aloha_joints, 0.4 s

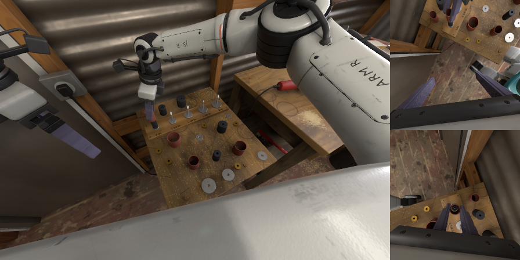R joints 101 -2 -115 61 -61 60 -24, 541 92 872, 5 27 -96, 98 -20 0, 29. L joints 99 60 -80 121 -76 103 -157, 370 250 989, 0 0 -100, -64 -77 0, 128. Torso joints 318. Base. Head -12 55. Camera 141 -15 1277, 56 -12 -82, -21 -98 0
[1.733, 1.045, -1.390, 2.105, -1.332, 1.805, -2.745, 1.00, 1.768, -0.036, -2.006, 1.066, -1.056, 1.041, -0.417, 0.23, 0.318, 0.000, 0.000, 0.000, -0.209, 0.958]

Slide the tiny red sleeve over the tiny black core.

[1.733, 1.045, -1.390, 2.105, -1.332, 1.805, -2.745, 1.00, 1.750, -0.038, -2.001, 1.051, -1.059, 1.046, -0.463, 0.21, 0.318, 0.000, 0.000, 0.000, -0.211, 0.958]
